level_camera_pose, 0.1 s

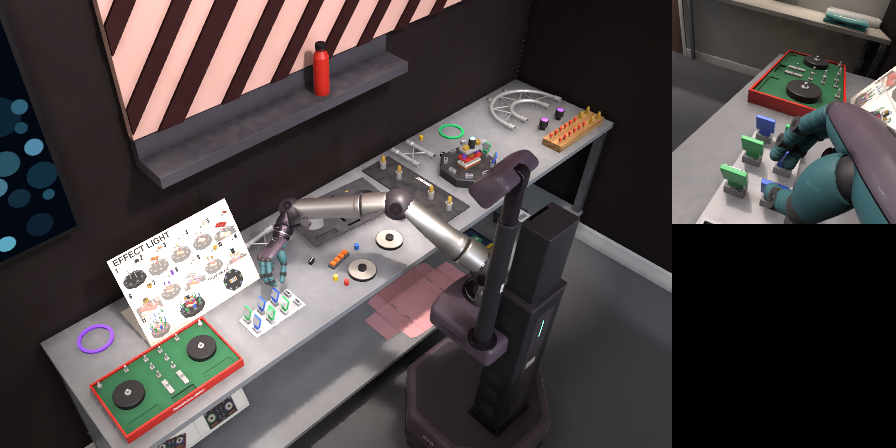R -198 1491 1397, 15 84 -52, -71 -27 -65, 20, tips 15 29 124, 24 64 125, 6 64 125, -10 40 66, -21 39 60. Base. Camera 1588, -1 67 75, 100 1 0
R451873599515584448429473435020t500500500i500500500m500500500r500500500l500500500 B500500500

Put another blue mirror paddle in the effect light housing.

R450876598515584448429473435020m500501500
